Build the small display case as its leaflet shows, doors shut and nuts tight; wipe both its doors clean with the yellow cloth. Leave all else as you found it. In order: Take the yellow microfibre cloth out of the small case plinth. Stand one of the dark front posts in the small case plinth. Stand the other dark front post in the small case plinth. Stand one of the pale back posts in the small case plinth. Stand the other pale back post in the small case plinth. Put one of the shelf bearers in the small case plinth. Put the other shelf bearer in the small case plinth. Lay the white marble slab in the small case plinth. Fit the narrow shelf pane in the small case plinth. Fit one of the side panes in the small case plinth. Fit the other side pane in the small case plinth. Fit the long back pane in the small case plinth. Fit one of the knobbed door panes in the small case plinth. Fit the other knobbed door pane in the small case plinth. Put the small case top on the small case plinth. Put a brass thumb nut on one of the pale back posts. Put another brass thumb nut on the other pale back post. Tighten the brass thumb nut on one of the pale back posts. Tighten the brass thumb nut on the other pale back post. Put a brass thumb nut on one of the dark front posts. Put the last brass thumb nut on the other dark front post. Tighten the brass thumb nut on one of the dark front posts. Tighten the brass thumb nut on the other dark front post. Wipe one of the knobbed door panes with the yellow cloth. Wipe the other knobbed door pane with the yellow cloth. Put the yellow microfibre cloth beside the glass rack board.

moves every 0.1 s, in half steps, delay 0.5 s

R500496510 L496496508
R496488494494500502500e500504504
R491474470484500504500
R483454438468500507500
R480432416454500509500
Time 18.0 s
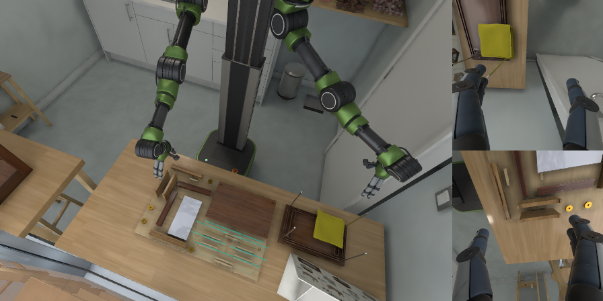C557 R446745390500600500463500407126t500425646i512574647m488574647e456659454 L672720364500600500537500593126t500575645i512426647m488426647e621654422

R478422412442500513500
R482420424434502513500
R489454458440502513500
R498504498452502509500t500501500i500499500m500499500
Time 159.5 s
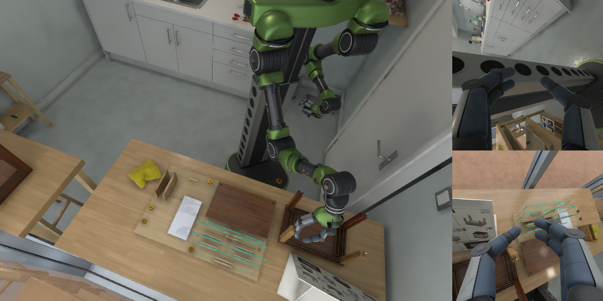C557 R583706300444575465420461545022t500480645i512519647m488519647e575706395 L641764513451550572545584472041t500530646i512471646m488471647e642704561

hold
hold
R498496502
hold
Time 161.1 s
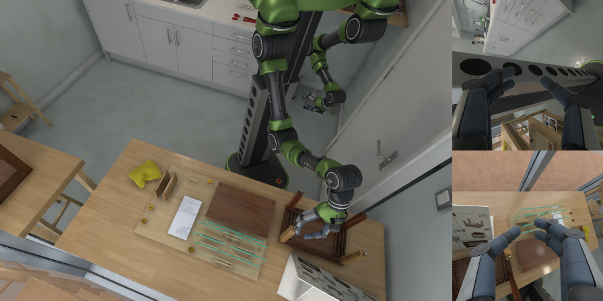C557 R578697301443576468420458543022t500480645i512519647m488519647e573694395 L641751513451550572545585472041t500530646i512471646m488471647e642690561

R347588553530490487500
R349586561526490483500
R351584567522492478500
R350582573518494476500
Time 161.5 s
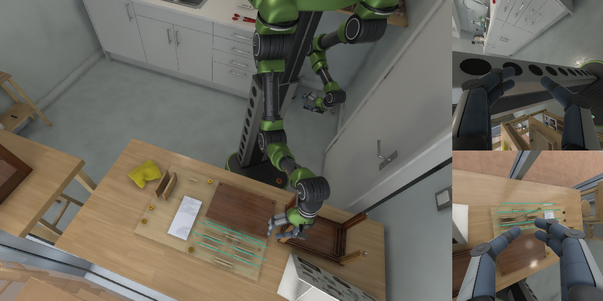C557 R556710304443579479419449530022t500480645i512519647m488519647e562697396 L641751513451550571545585472041t500530646i512471646m488471647e642690561

R352578579515496474500
R352574585509498472500
R352568591503500472500
R354564597499504472500
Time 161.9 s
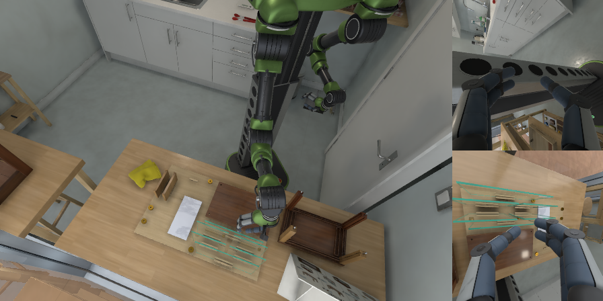C557 R531725311449585491415450516022t500480645i512519647m488519647e549700400 L641751513451550572545585472041t500530646i512471646m488471647e642690561

R354556601493506472500
R356552607489510474500
R358546613485512476500
R360540617482514480500
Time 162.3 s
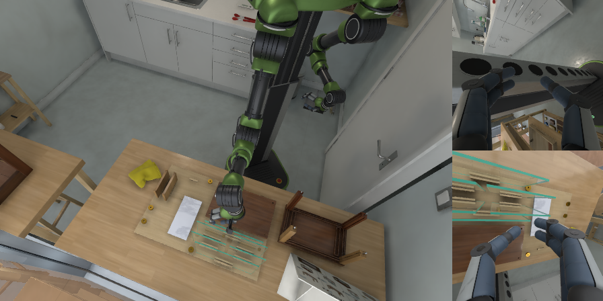C557 R507739323461592498408462509022t500480645i512519647m488519647e537703405 L640751513451550572545585472041t500530646i512471646m488471647e642690561

R363536621480514484500
R367530627478516488500
R371528631478518492500
R379522634478518494500
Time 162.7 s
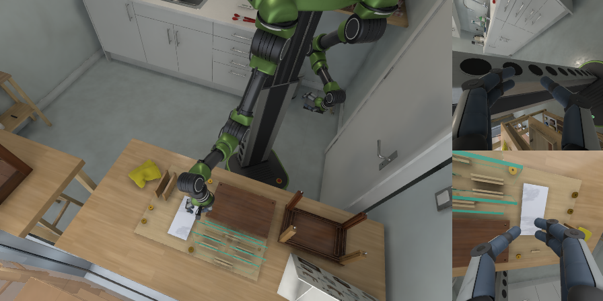C557 R483749338477597496403477512022t500480645i512519647m488519647e525704414 L640751513451550572545584472041t500530646i512471646m488471647e642690561

R387518634482518496500
R405518628486514496500
R430520615490508496500
R454530587496504496500
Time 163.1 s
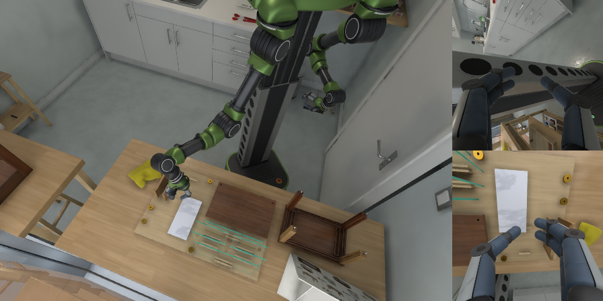C557 R460755356487598487403490522022t500480645i512519647m488519647e516705424 L640751513451550571546584472041t500530646i512471646m488471647e642690561

R477542550
R490542520500500498500
R498528504
hold
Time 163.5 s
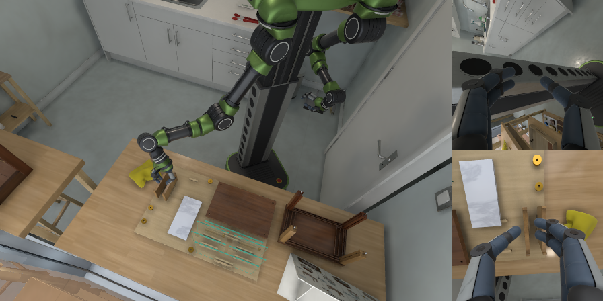C557 R441759377490597478405497532022t500480645i512519647m488519647e508704434 L640751513451550571545584472041t500530646i512471646m488471647e642690561

hold
hold
hold
hold
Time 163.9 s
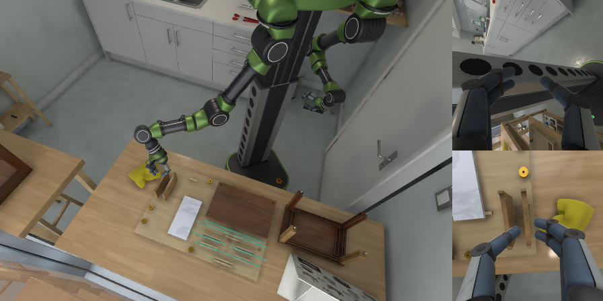C557 R435765388492597476406500533022t500480645i512519647m488519647e504703437 L640751513451550571546584472041t500530646i512471646m488471647e642690561

hold
R504498498
hold
R504498498
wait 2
